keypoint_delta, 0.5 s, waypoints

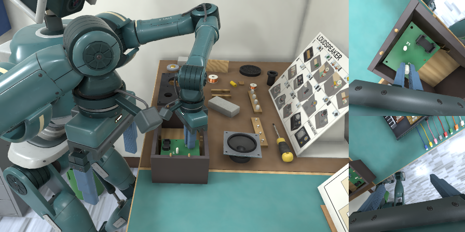R -100 347 351, 0 100 0, -38 0 -93, 110. L 45 558 672, 0 100 0, -39 0 92, 11. Base. Camera 656, 0 57 82, 100 0 0

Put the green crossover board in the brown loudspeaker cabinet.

R500500500 L500549501504499489495499509 B500500500
